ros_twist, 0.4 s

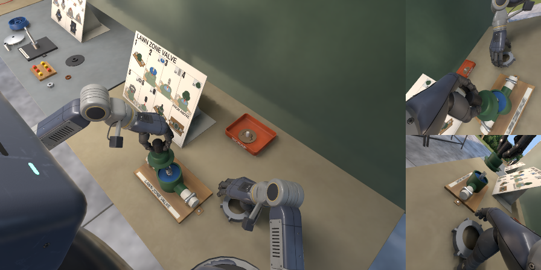R 400 -134 40, 0 0 -100, 30 95 0, 96, tips 15 -19 119, 21 113 120, 4 113 121, -13 114 117, -27 107 100. L 418 126 196, 0 1 -100, -65 76 0, 22, tips 14 -26 124, 23 -63 125, 6 -62 126, -10 -43 56, -22 -42 51. Base. Camera 57 -209 831, 56 28 -78, 41 -91 -4

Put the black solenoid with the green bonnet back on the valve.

right_twist: {linear: {x: 0.000, y: -0.001, z: 0.000}, angular: {x: 0.00, y: 0.00, z: 0.00}}
right_gripper: {position: 0.096}
right_thumb: {thumb_x: 0.000, thumb_y: 0.000, thumb_z: 0.000}
right_index: {index_x: 0.000, index_y: 0.000, index_z: 0.000}
right_middle: {middle_x: 0.000, middle_y: 0.000, middle_z: 0.000}
right_ring: {ring_x: 0.000, ring_y: 0.000, ring_z: 0.000}
right_little: {little_x: -0.001, little_y: -0.003, little_z: 0.001}
left_twist: {linear: {x: -0.019, y: -0.050, z: -0.094}, angular: {x: 0.00, y: 0.00, z: 0.00}}
left_gripper: {position: 0.007}
left_thumb: {thumb_x: 0.000, thumb_y: 0.000, thumb_z: 0.000}
left_index: {index_x: 0.000, index_y: 0.000, index_z: 0.000}
left_middle: {middle_x: 0.000, middle_y: 0.000, middle_z: 0.000}
left_ring: {ring_x: 0.000, ring_y: 0.000, ring_z: 0.000}
left_little: {little_x: 0.000, little_y: 0.000, little_z: 0.000}
cmd_vel: {linear: {x: 0.000, y: 0.000}, angular: {z: 0.000}}
